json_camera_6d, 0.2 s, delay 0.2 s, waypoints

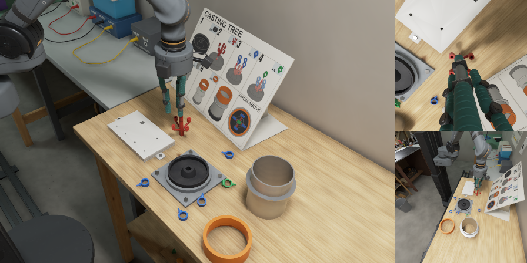R -64 -68 1013, -1 75 66, -62 -53 58, 29. Base. Camera 1575, 1 -75 -66
{"arm": {"position": [-0.064, -0.068, 1.013], "rotation": [-0.784, 0.402, -0.473, -0.620, -0.525, 0.583], "gripper": 0.029}, "base": [0.000, 0.000, 0.000]}

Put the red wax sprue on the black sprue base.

{"arm": {"position": [-0.058, -0.064, 1.017], "rotation": [-0.785, 0.412, -0.463, -0.620, -0.519, 0.589], "gripper": 0.029}, "base": [0.000, 0.000, 0.000]}
